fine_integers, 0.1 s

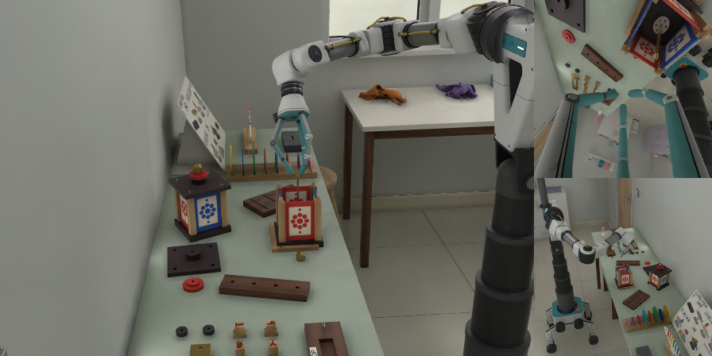R 510 -191 245, -1 60 -80, -100 -2 0, 24, tips 0 -18 199, 16 9 200, -16 9 199. Base. Camera 654 1286 872, -4 -92 -40, -100 5 -3
51048,-19130,24487,-18708,18370,6239,2379,0,-1824,19936,1611,888,19968,-1568,935,19924,0,0,0

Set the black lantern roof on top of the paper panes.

51032,-19199,24510,-18702,18378,6238,2345,0,-1888,19934,1539,880,19957,-1530,867,19916,2852,4980,-6
